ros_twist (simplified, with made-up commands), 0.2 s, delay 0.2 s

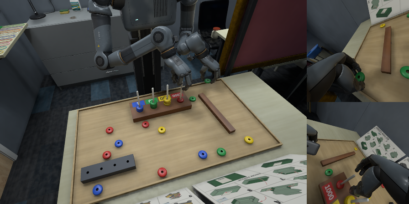R 463 38 159, 1 -1 -100, 88 48 0, 45, tips 17 15 124, 26 76 125, 6 76 125, -13 42 59. L 379 242 68, 0 1 -100, -65 -76 -1, 29, tips 17 -23 124, 25 -68 125, 6 -67 125, -13 -41 58. Base. Camera 979 -208 631, -68 15 -72, 26 96 -4

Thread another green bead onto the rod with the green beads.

right_twist: {linear: {x: 0.082, y: -0.198, z: 0.034}, angular: {x: 0.01, y: 0.01, z: -0.45}}
right_gripper: {position: 0.048}
right_thumb: {thumb_x: 0.000, thumb_y: 0.000, thumb_z: 0.000}
right_index: {index_x: 0.000, index_y: 0.000, index_z: 0.000}
right_middle: {middle_x: 0.000, middle_y: 0.000, middle_z: 0.000}
right_ring: {ring_x: 0.000, ring_y: -0.001, ring_z: 0.008}
left_twist: {linear: {x: 0.035, y: -0.156, z: 0.146}, angular: {x: 0.00, y: 0.03, z: -0.66}}
left_gripper: {position: 0.014}
left_thumb: {thumb_x: 0.000, thumb_y: 0.000, thumb_z: 0.000}
left_index: {index_x: 0.000, index_y: 0.000, index_z: 0.000}
left_middle: {middle_x: 0.000, middle_y: 0.000, middle_z: 0.000}
left_ring: {ring_x: 0.000, ring_y: 0.000, ring_z: 0.000}
cmd_vel: {linear: {x: 0.000, y: 0.000}, angular: {z: 0.00}}
